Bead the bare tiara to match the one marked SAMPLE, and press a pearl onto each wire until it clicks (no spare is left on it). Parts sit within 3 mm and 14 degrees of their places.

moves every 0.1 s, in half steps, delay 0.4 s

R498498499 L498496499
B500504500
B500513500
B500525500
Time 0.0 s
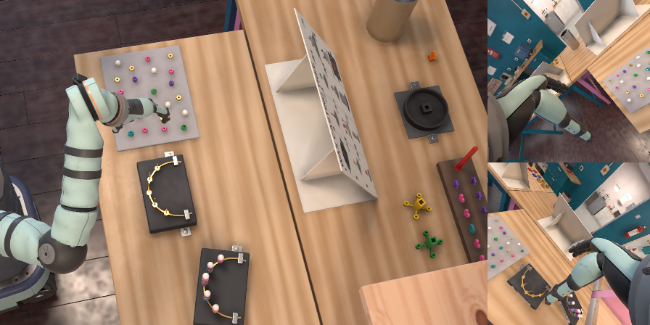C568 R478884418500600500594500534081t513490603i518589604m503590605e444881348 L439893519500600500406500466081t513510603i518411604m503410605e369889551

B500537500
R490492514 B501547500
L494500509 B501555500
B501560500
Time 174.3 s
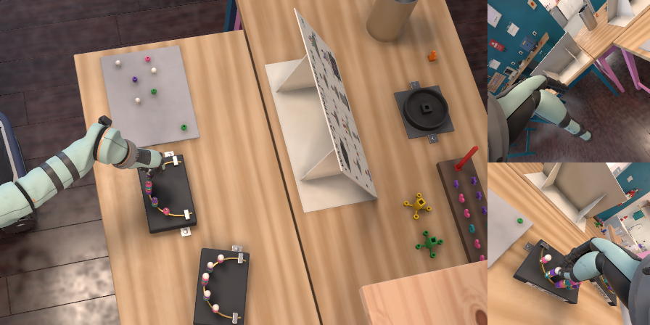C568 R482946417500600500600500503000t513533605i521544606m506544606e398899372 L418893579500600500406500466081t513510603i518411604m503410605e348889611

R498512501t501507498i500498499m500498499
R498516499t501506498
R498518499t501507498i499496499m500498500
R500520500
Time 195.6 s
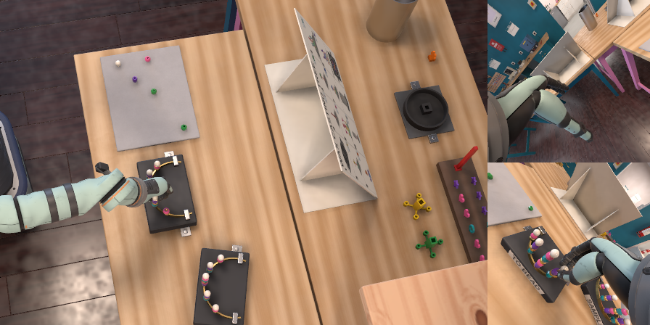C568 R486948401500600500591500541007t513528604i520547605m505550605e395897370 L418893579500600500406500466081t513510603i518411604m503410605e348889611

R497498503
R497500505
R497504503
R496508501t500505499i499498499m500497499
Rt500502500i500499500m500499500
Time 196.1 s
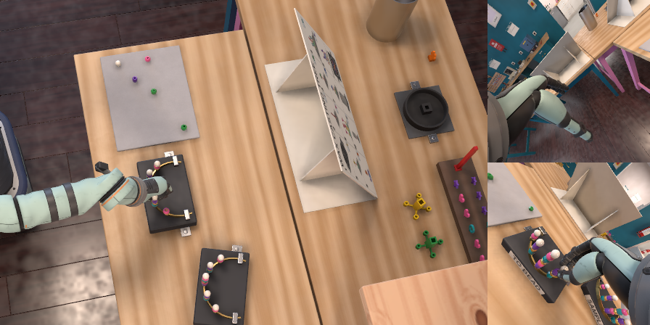C568 R486948401500600500591500541007t513528604i520547605m505550605e395897370 L418893579500600500406500466081t513510603i518411604m503410605e348889611

Rt500499500i500501500m500501500
Rt500499500i500502500m500501500
Rt500498500i500503500m500502500
Rt501498500i500503500m500503500
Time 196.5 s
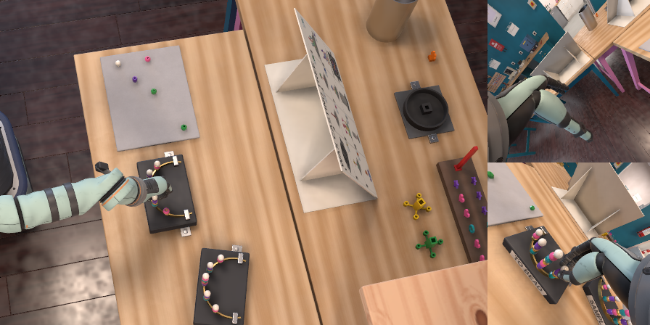C568 R486949401500600500591500541008t512528605i520547605m505550605e395897370 L418893578500600500406500466081t513510603i518411604m503410605e348889611

Rt501497499i500503500
Rt500498500i500504500
Rt500499500
hold
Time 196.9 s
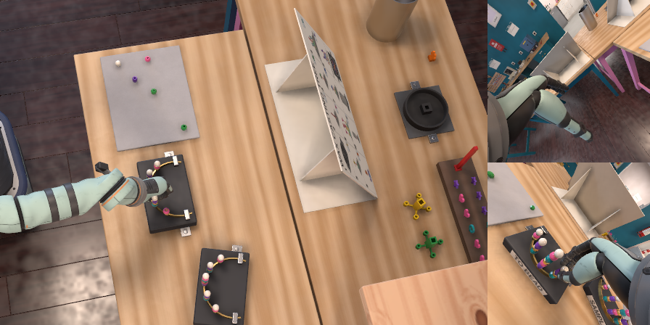C568 R486949402500600500591500541012t512526605i520550605m505552606e395897370 L418893579500600500406500466081t513510603i518411604m503410605e348889611

hold
hold
R499492498
R499484496
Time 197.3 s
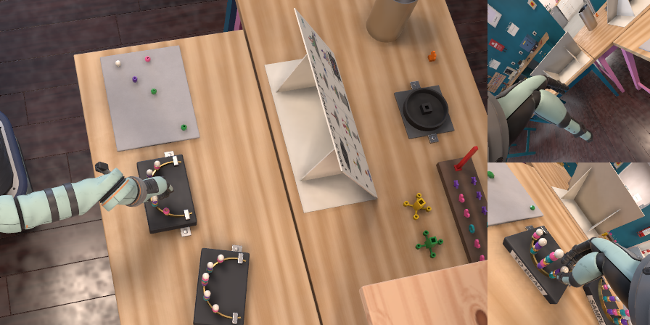C568 R486949402500600500591500541017t513524605i520553605m505554605e395897370 L418893579500600500406500466081t513510603i518411604m503410605e348889611

R496478499
R496478501
R496484501
hold
hold
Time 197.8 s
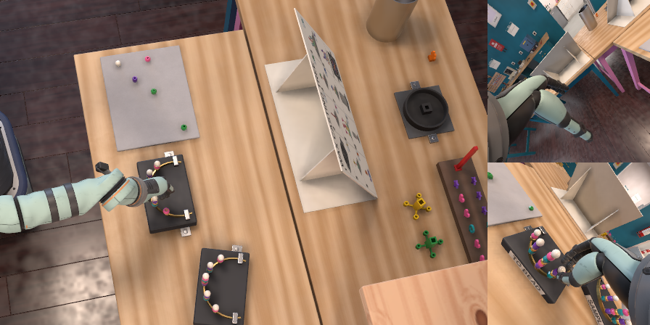C568 R486947401500600500591500541017t513524605i520554605m505554605e395897370 L418893579500600500406500466081t513510603i518411604m503410605e348889611

Rt500504500i500498501m500497500
Rt500506500i500496501m500495500
Rt500506500i500495500m500495500
Rt500506500i499493500m500494500
Rt500505500i500493500m500494500
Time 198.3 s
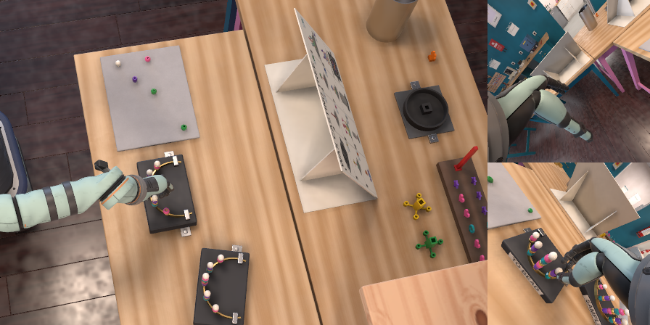C568 R486946401500600500591500541017t513524605i520554605m505554605e395896370 L418893579500600500406500466081t513510603i518411604m503410605e348889611

Rt500505500i500494500m500494500
R498498499t500505500i500495499m500495500
R498502499t500506498i499495498m500497498
R498506501t501513495i498492497m500494496
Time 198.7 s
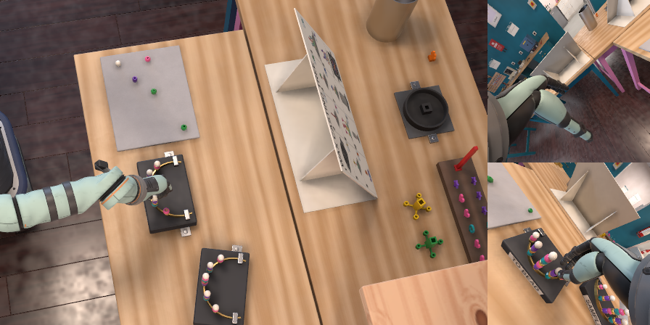C568 R486946401500600500591500541004t513531605i520548606m505548606e395896370 L418893579500600500406500466081t513510603i518411604m503410605e348889611

R496508501t501513495m500494497
R496508501t500504499i499498500m500498500
R498510501t500506498i499497499m500498500
R498514501i498496499
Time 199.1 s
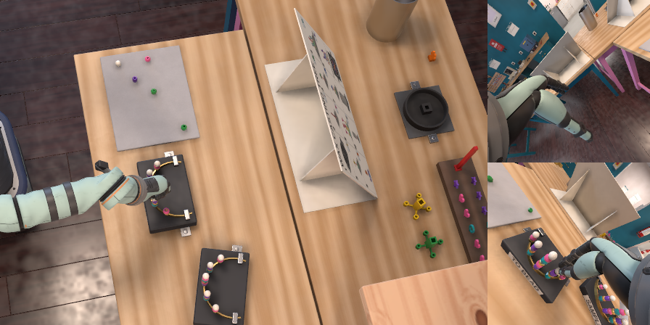C568 R486946401500600500591500541000t513535605i520542605m505543605e395897370 L418893579500600500406500466081t513510603i518411604m503410605e348889611

R498518501
R498518499
R500518500
hold
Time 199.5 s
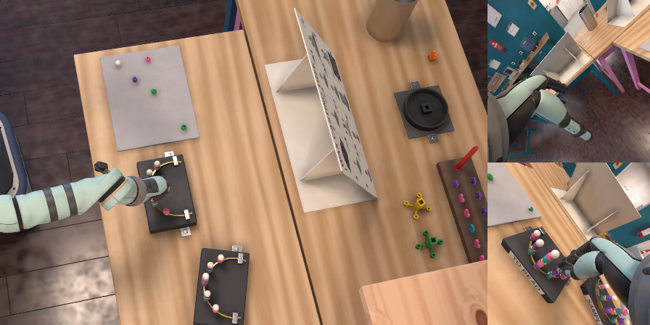C568 R486947401501600500591499541000t513536604i520542605m505540604e395897370 L418893579500600500406500466081t513510603i518411604m503410605e348889611

hold
hold
R498504499
R498484501t500505498i500497499
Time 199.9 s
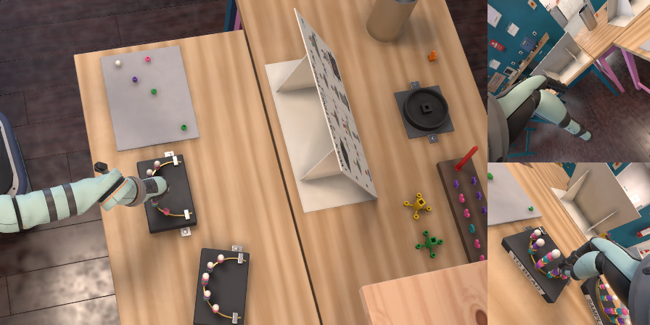C568 R486948401501600500591499541000t513535604i520541605m505539603e395898370 L418893579500600500406500466081t513510603i518411604m503410605e348889611

R498452506t500502499i500501500
R493422512t500497500i501506501m500503500
R483410531500498500500t500492500i500510501m500509500
R480416553t500487500i500511500m500514501
R476440574500496500500t500489500i500513500m500513501
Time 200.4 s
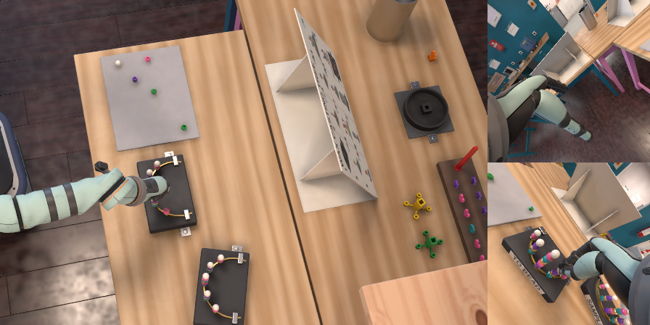C568 R486946401500600500591500541000t513535604i520541605m506541605e395897371 L419893579500600500406500465081t513510603i518411604m503410605e348889611

R474464590500496500500t500493500i500509499
R472486596500496500500i500506500
R470502597502494501500
R468512597502494501500
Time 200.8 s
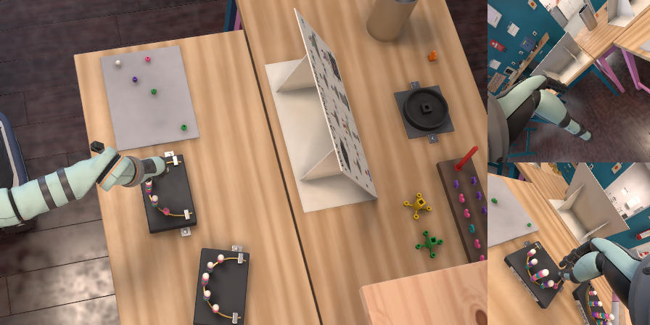C568 R483928410500600500591500542011t513526604i520549606m506551605e396896371 L418893579500600500406500465081t513510603i518411604m503410605e348889611

R468518595500496500500e545530525
R470526596500496500500e546528529
R472530596502494501500
R473536592
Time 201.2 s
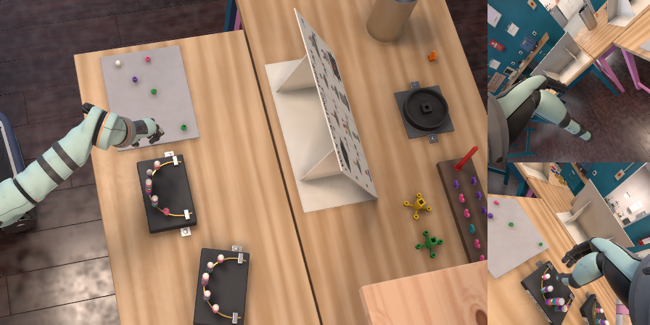C568 R477926431500600500589500545022t513522604i520556605m506556605e404902374 L418893579500600500406500466081t513510603i518411604m503410605e348889611

R472538590500496500500
R470540589500494500500
R472542588
R473544586502496499500
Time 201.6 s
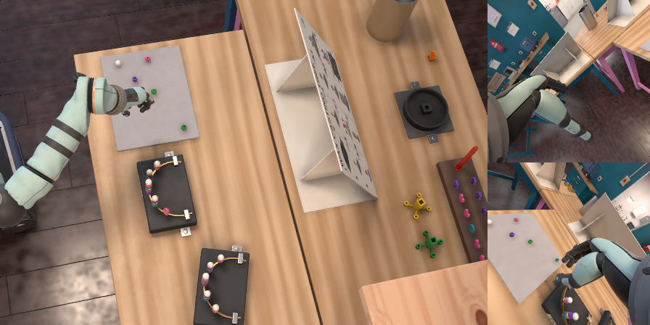C568 R471933453500600500588500548022t513522604i520557606m506556605e414908382 L418893579500600500406500466081t513510603i518411604m503410605e348889611

R473546586502494499500
R473550584
R474550580500496500500
R477546570
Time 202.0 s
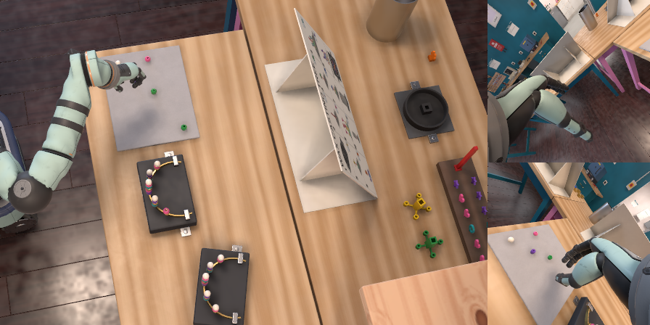C568 R466943473500600500586500550022t513522604i520557606m506556605e424916393 L418893579500600500406500465081t513510603i518411604m503410605e348889611

R481540557
R486530538502498501500
R490520520
R496510507
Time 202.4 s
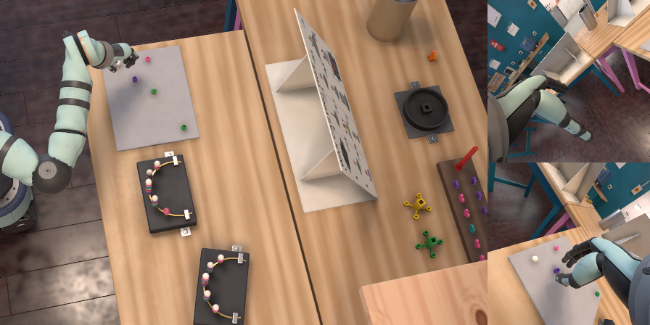C568 R460954491500600500585500553022t513522604i520557606m506556605e431924407 L418893579500600500406500465081t513510603i518411604m503410605e348889611

hold
R498498499
R498496499
hold
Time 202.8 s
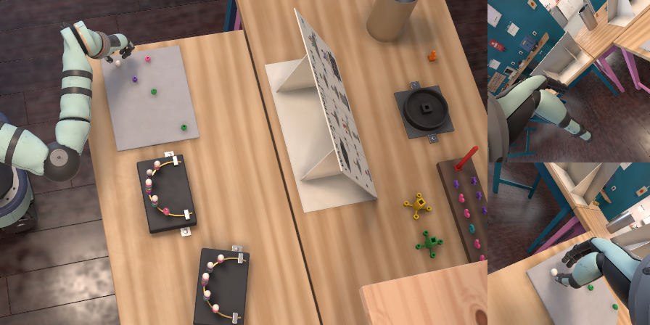C568 R458961499500600500584500554022t513522604i520557606m506556605e433928412 L418893579500600500406500466081t513510603i518411604m503410605e348889611

hold
R499498498
R499498496
hold
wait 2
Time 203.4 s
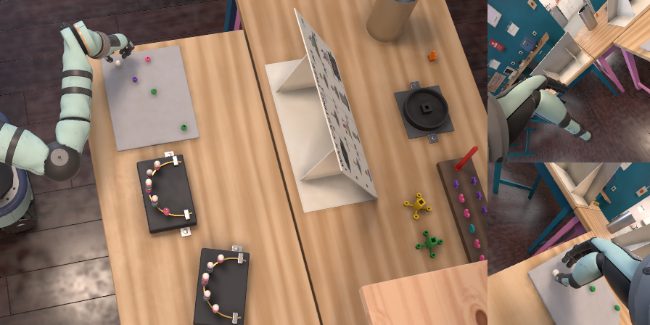C568 R458961499500600500584500554022t513522604i520557606m506556605e432928412 L418893579500600500406500466081t513510603i518411604m503410605e348889611

R498508499
R498520499
R499524498
R499524498
R498520499
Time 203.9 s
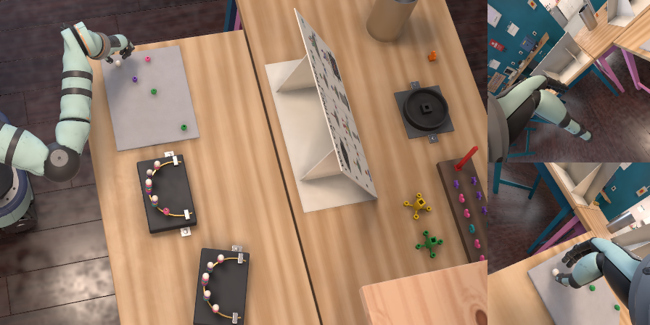C568 R458962499500600500584500554022t513522604i520557606m506556605e432929412 L418893579500600500406500466081t513510603i518411604m503410605e348889611

R498510499
R498502499
hold
Rt500503500i500497500m500497500
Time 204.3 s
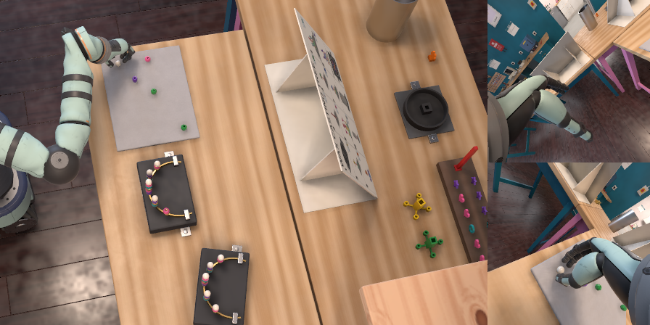C568 R458968499499600500584500554022t513522604i520557606m506556605e432932412 L418893579500600500406500466081t513510603i518411604m503410605e348889611

Rt500505500i500494500m500495500
Rt500505500m500495500
Rt500505500i500494500m500495500
Rt500504500i500494500m500495500
Rt500504500i500494500m500495500
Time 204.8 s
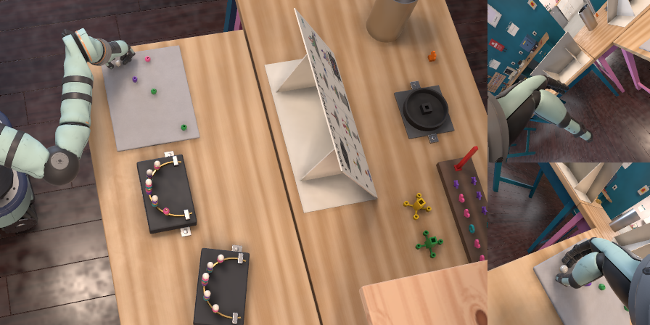C568 R458969499500600500584500554020t513523604i520556606m506555605e432933412 L418893579500600500406500466081t513510603i518411604m503410605e348889611

Rt500499500i500493500m500500499
R499500498t500505499i500497499m500498499
Rt501510497i499497498m499496498
Rt501513496i499497497m499495498
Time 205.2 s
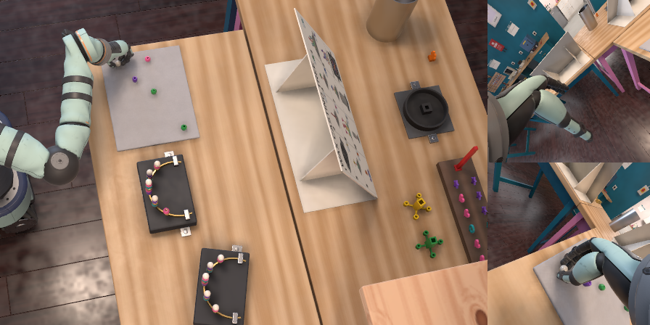C568 R458968499500600500584500554010t513527605i520549606m506550606e432933412 L418893579500600500406500466081t513510603i518411604m503410605e348889611

hold
Rt501512497i499493498m500493498
Ri498493498
hold
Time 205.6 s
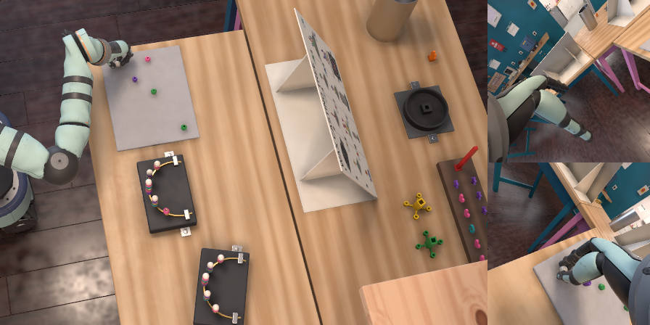C568 R458968499500600500584500554008t513528605i520547607m505549605e431933412 L418893579500600500406500466081t513510603i518411604m503410605e348889611

hold
R499486498
R500470492
R508458471
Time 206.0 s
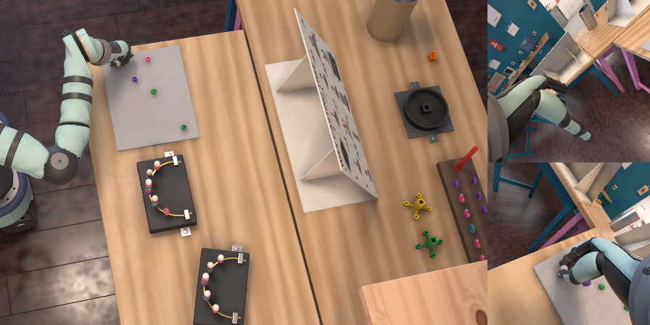C568 R459968499500600500584500554007t513529605i521547606m505549606e431933412 L418893579500600500406500466081t513510603i518411604m503410605e348889611

R514450448
R521446429
R526446418
R528448412
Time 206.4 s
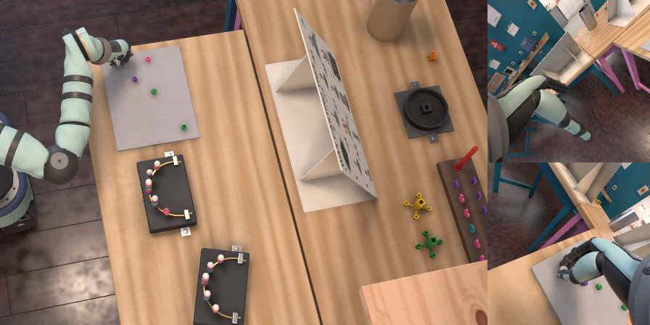C568 R459965497500600500584500554007t513528605i520547606m505548606e431929409 L418893579500600500406500466081t513510603i518411604m503410605e348889611

R528450412
R528450412
R528452412
R528454410e463476459
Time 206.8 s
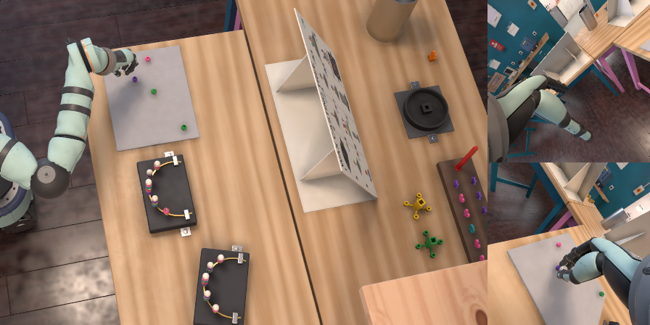C568 R464953481500600501584500554007t513528605i520547606m505548606e425920394 L418893579500600500406500466081t513510603i518411604m503410605e348889611

R529458408
R529462408
R529462408
R529468406
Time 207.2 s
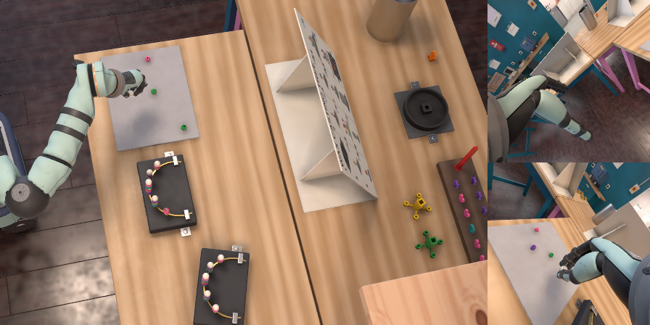C568 R471943461500600501584500554007t513528605i520547606m505548606e416912382 L418893579500600500406500466081t513510603i518411604m503410605e348889611

R530472404
R530476404
R530482403
R530492403
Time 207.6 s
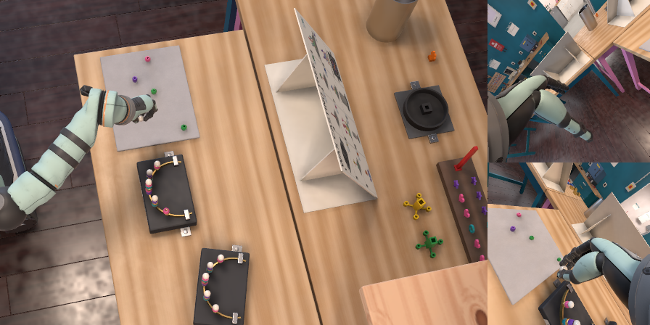C568 R478935441500600501584500554007t513528605i520547606m505548606e407906376 L418893579500600500406500466081t513510603i518411604m503410605e348889611

R530506404
R526526410
R524544419
R516560440
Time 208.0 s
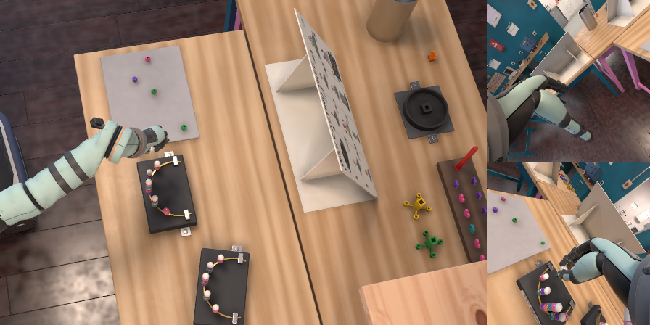C568 R485931419499600501584500554007t513528605i520547606m505548606e402903373 L418893579500600500406500466081t513510603i518411604m503410605e348889611

R510568463t499512496
R503558482
R500542494
R498524499
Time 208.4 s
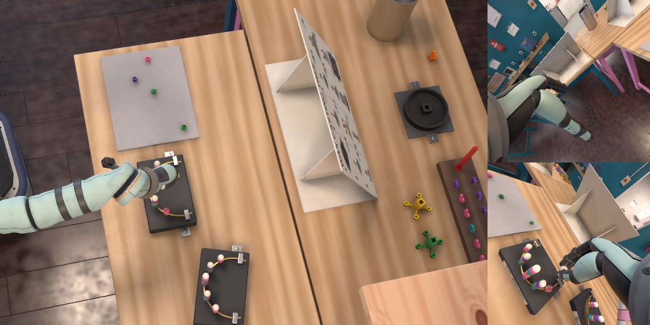C568 R492939400499600501584500554007t513528605i520547606m505548606e402907372 L418893579500600500406500466081t513510603i518411604m503410605e348889611

R496510501
hold
hold
hold
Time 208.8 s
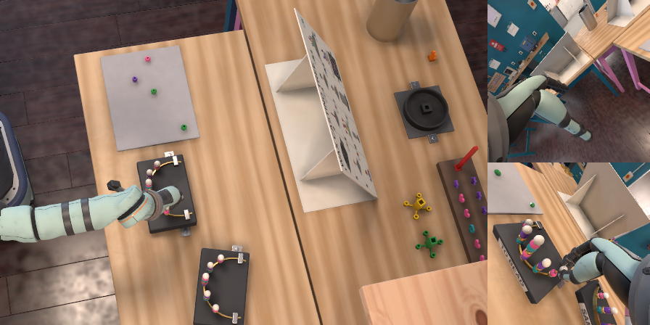C568 R493951396499600501584500554007t513528605i520547606m505548606e403911372 L418893578500600500406500466081t513510603i518411604m503410605e348889611

hold
hold
R495496503
R495496505
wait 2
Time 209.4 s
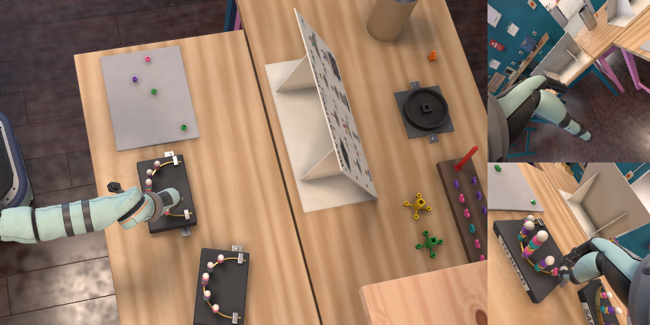C568 R493952396500600500584500554007t513528605i520547606m505548606e402911372 L418893579500600500406500466081t513510603i518411604m503410605e348889611

hold
R498496501
R499498504
R497504503
R498508501t500509497i499496499m500496498
Rt500503499i500499499m500498499
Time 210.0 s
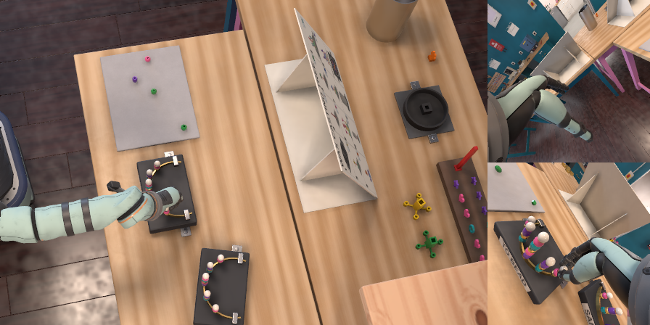C568 R493952396500600500584500554007t513528605i520547606m505548606e402911372 L418893579500600500406500466081t513510603i518411604m503410605e348889611

Rt500499500i500501500m500501500
Rt500498500i500501500m500501500
Rt500499500i500502500m500502500
R496498501t500498500i500503500m500503500
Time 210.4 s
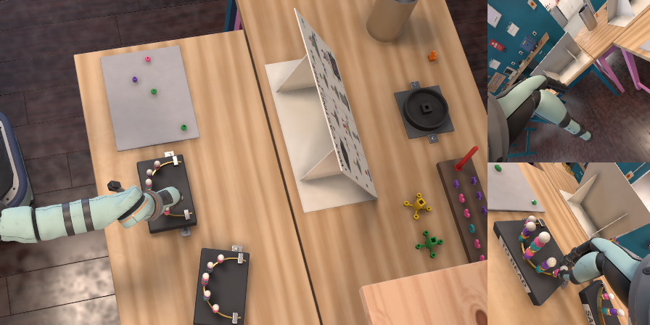C568 R493953397500600500584500554007t513528605i520547606m506548606e403911372 L418893579500600500406500466081t513510603i518411604m503410605e348889611

Rt500496500i500507500m500506500
Ri500506500m500504500
Rt500500499i500504500
hold
